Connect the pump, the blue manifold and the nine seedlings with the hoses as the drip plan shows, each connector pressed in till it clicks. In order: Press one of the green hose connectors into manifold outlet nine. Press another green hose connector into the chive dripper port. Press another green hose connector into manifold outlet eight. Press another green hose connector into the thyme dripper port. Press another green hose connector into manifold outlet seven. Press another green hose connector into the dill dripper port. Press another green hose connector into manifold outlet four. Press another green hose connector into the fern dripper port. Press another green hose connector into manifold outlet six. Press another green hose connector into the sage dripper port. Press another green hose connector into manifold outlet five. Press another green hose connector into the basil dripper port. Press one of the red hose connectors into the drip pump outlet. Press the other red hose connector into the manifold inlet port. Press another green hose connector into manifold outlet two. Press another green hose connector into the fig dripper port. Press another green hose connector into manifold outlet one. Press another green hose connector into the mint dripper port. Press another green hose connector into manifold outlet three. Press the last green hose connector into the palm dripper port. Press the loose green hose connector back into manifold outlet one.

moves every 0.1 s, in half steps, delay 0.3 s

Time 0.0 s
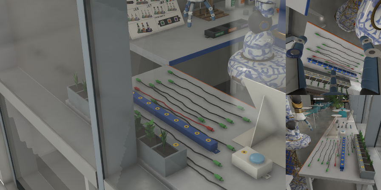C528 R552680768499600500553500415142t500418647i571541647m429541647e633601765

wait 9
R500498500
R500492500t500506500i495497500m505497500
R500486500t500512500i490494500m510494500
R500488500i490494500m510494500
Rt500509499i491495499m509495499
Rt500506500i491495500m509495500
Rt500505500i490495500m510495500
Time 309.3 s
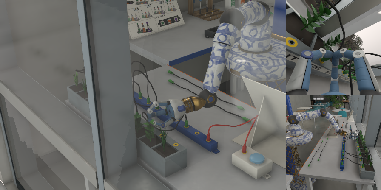C528 R492726622406512469467451581001t500489635i508503632m498507632e579655683

R499504506t500516486i481491485m516485483
R499500506t500517486i481491484m517485482
R499500506t500516486i482492486m516486484
R499506506t500514489i485497490m512488488
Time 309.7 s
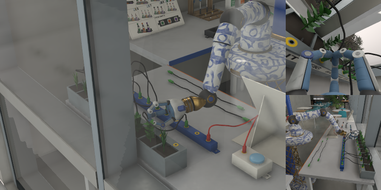C528 R492726622406512469467451581001t500490635i508502632m499506632e579655683

R497516505t500511491i488499493m509490492
R497522505t500508493i492501496m506492495
R497524505t500507495i494502498m504493497
R498524504
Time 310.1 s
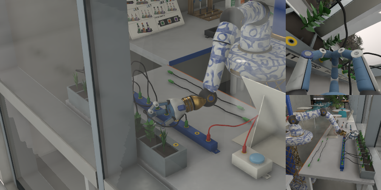C528 R492726623406513469467451581000t500489635i507499631m499506632e579654684

Rm504491496
Rt500507494i492500497m505490495
Ri491499496m506490495
Rt500508493i491499495m506489494
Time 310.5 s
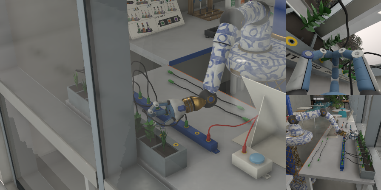C528 R492727622406512469468452581000t500490635i507500632m499507633e579655683

Rt500509493i490498495m507489494
Rt500509492i489498494m508488492
Rt500510492
Rt500510491i488497493m509488491
Rt500511491i487497492m510487491
Rm510487490
Rt500512490i486496491m511486489
Rt500512489i485496490m512486488
Rt500513489
Rt500511491i488497492m509487491
R500524504t500508493i491499495m506489494
Rt500506494i493500497m504491496
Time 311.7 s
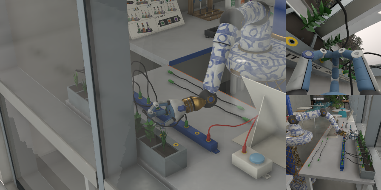C528 R492727622406512469467452581000t500491635i507500632m500507632e579655683

hold
Rt500507494m505490496
Ri492499496m505489495
Rt500508493i491499495m506489494
Rt500509493i490499495
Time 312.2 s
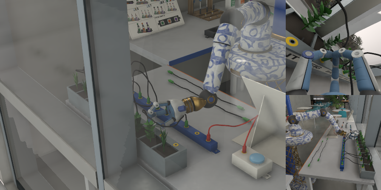C528 R492727622406512469468452581000t500491635i507500632m500508633e579655683

Rt500509492i490498494m507489493
Rt500510492i489497494m509490492
R497510505t500508493i492498495m506490494
R497498505t500504495i496501498m501494497
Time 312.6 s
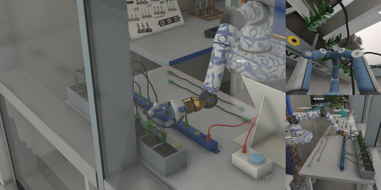C528 R492728622406512469467451581000t500490636i507500632m500507633e579656683

R497492505t500500496i502504500m493498499
R498488504t500493498i508508501m486502500
R497488503t500487498i515513501m480507500
Rt500483497i519516501m481508500
Rt500490498i517514500m489505500
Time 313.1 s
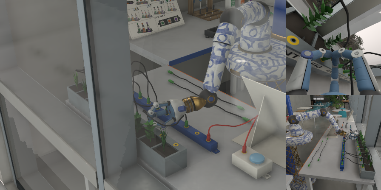C528 R492727623406513469467451581001t500488635i507499631m498507632e579654684

Rt500497499i509507500
Rt500501501i500500501m500500501
Ri496496501
Ri495496501
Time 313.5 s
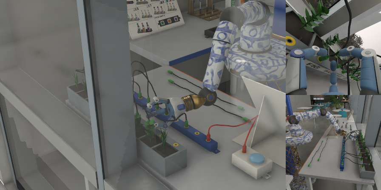C528 R492726623406513470467451581037t500473632i524514632m478513632e579653684

R503502499
hold
hold
hold
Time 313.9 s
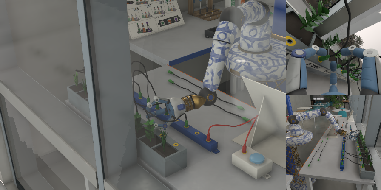C528 R492725623406513470467451581037t500474633i524514633m478513633e579653684

hold
hold
R511496505
R526490510
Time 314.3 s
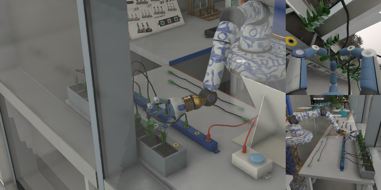C528 R492726623406513470467451581035t500474633i522513633m478513633e580653684

R544486514
R560486519
R573486523
R576476526
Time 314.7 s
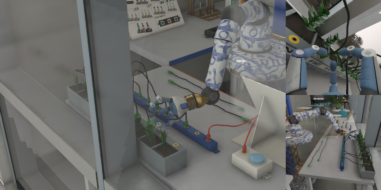C528 R494725624406514469467451580035t500474633i522513633m478513633e581651684

R554432521
R530386516498500499500
R531374519492500490500
R548396524484500477500
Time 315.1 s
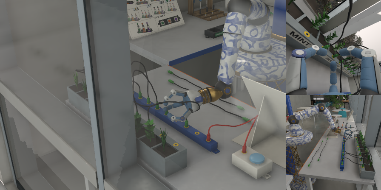C528 R510720629406514469466451580035t500474633i522513633m478513633e586642684

R568444529471502458500
R581490535461506442500
R584522537454512433500
R585536535453516430500
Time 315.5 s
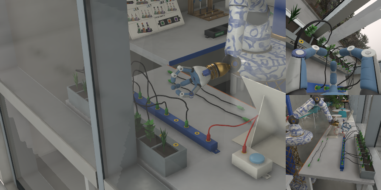C528 R518698633408521467461461584035t500474633i522513633m478513633e592620695

R586540533456520429500
R586542533458526428500
R590544535463530428500
R589544537467534428500
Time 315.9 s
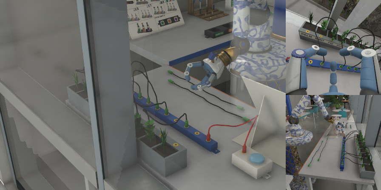C528 R536703640422549461461509592035t500474633i522513633m478513633e595606708

R589544537474538427500
R587544536479540426500
R586548533483544426500
R583552534489550429500
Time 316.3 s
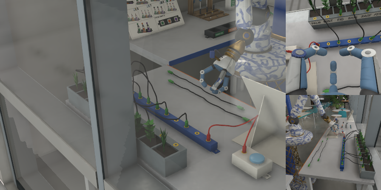C528 R555713647444573460495545589035t500474633i522513633m478513633e596601717

R584558532493554433500
R582566531495556440500
R572574529496548456500e450536470
R563580525497536472500e422554468
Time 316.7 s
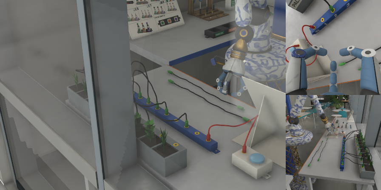C528 R574723654473589464547545576035t500474633i522513633m478513633e595599721

R548572516497524483500
R533556504498512490500
R519536498
R508518497
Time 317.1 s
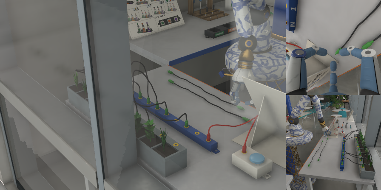C528 R588739660487594468578530556035t500474633i522513633m478513633e586606716

R503504499498500499500
R499500502
hold
hold
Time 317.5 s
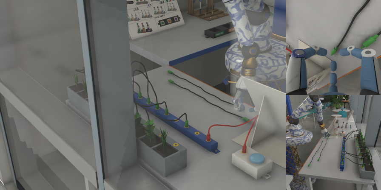C528 R592746659489594467580528553035t500474633i522513633m478513633e577615711

hold
R498526504500496500500t500503500i498499500m502499500
R497550505501494503500t500502499i496498498m504498498
R497552505t500501500i498499500m502499500
R501538503t500501499i498499499m502498499
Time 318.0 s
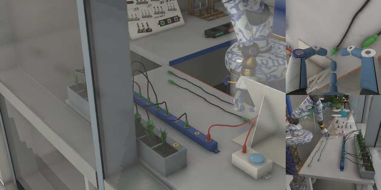C528 R592746660489594467580528553035t500474633i522513633m478513633e576615712

R501526503t500504498i495497497m505497497
R499524497t500504500i498500502m504498500
R496522494t500504501m503498501
Rt500503502m502499502
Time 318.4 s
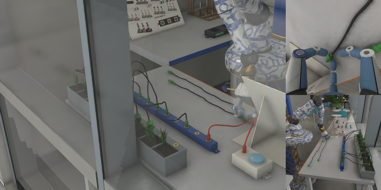C528 R592755661489594467579528555029t500476632i518510631m481511632e570624708

R494518489t500504501m503498501
Rt500504500i501503505m504498500
R493516486t500505500m504497500
Rt500505500m504497500
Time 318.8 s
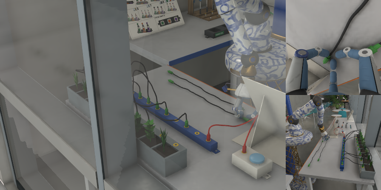C528 R592756662488594469579528555019t500481633i515506627m484509632e571625707

R492516488t500505500i500502505m504498500
Rt500499500m505498500
R493516490m505497500
R493516490i500501504
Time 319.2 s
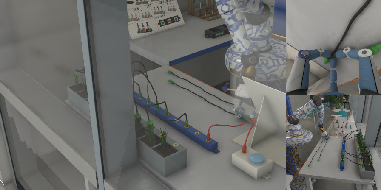C528 R591756661488595470579527555012t500486633i514506628m489506633e571624706

Rm504497499
hold
Ri501501505m502499500
hold
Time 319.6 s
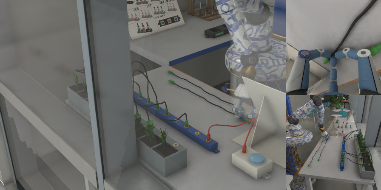C528 R591756661488595470579527555008t500485633i512506628m494504633e571624706

Ri501501504m503498500
Ri500501504m504498500
hold
Ri500502504
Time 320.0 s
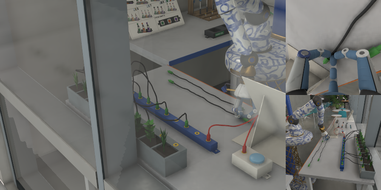C528 R591756661488594469579528555005t500485633i511505628m496502632e571624707

Rt500501499
Ri499502504
R495514491
R495510491i499501503
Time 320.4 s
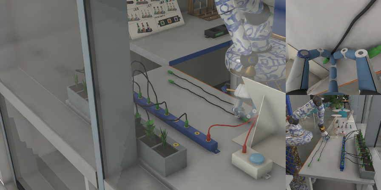C528 R591756661488594469579528555003t500484634i510504629m497501634e571624707

R497506492i498501503
R497502492
R498494495i497500502
R498484495i496499501
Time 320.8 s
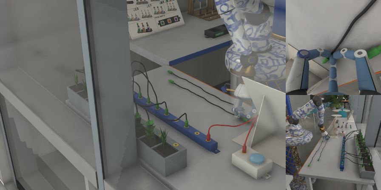C528 R591755661488594469579528555003t500484633i509504630m497501634e571624707

R496472498i495498500
R490462502497498501500i494498499
R478452496501482507500i494497499
R462440482505458518500t500503498i495498496m504500495
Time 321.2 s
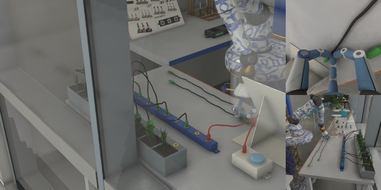C528 R590754660489594468579528555002t500485633i509504633m497501635e571623708

R453434469504440530500t500507496i491496492m509498491
R451440464499434539500t500510495i487494488m513495487
R450450466495434548500t500508495i487494489m514495487
R448456465493438554500t500504498i491497494m509498493
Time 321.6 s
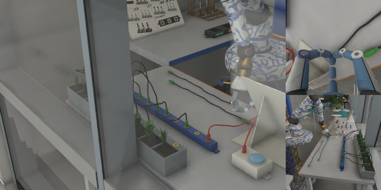C528 R586744658488594467568532566001t500486632i507503634m495500635e579612712

R447458462492442560500t500499501i497500499m503501498
R445460461493446563500i498500499
R444460459496450566500t500499500m503500497
R443460461499454570500i498499498m503500497
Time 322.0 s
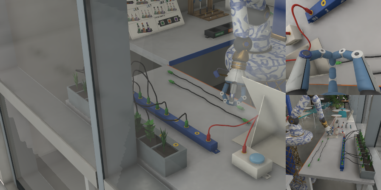C528 R575733651476587457518548586000t500489631i506502632m495500633e587606715

R443460461502458572500t500503498i494496495m507497494
R443458461505460575500t500501501i500499500m500501500
R441456457508466579500t500504502
R437448455505474579500t500504501i500500501
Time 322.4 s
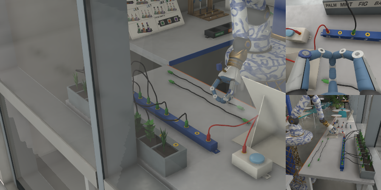C528 R562724642457570443464545582001t500488631i506503632m494500633e588606714

R433440454496486575500t500505500e512532450
R429426449483498569500t500506500
R439462456480504553500t500502498i498499497m503498496
R460540473487504527500t500502498i497498497m504497496
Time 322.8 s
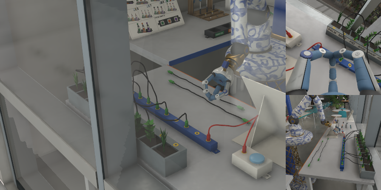C528 R550713633441545433429510569000t500490633i507503633m493502634e590610707

R480604486493502510500t500502497
R492632494
R498620499
R499586502i496497498
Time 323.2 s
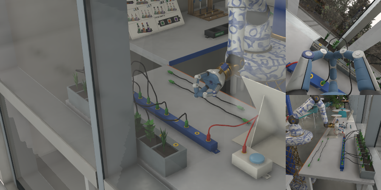C528 R537707625430516430428490569000t500492633i507503633m493503633e588621696

R499550502
R499522502500500500500
hold
hold
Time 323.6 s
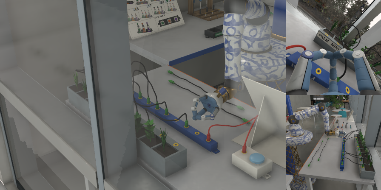C528 R536730624430513430429490569000t500492633i507503633m494503633e583642686

hold
hold
R502480501t500502499i497498498m502498498
R505454504t500501499i499499498m500499498
R507416508t500494500i506504500m492504500
